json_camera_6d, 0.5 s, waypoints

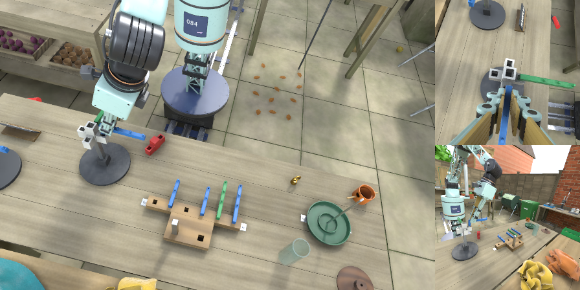R -305 -54 765, -47 39 79, 20 -83 53, 11. Base. Camera 1679, 12 -54 -83
{"arm": {"position": [-0.305, -0.054, 0.765], "rotation": [-0.860, -0.407, -0.308, 0.203, -0.826, 0.526], "gripper": 0.011}, "base": [0.000, 0.000, 0.000]}

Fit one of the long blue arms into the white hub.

{"arm": {"position": [-0.306, -0.055, 0.764], "rotation": [-0.862, -0.412, -0.294, 0.199, -0.811, 0.550], "gripper": 0.000}, "base": [0.000, 0.000, 0.000]}
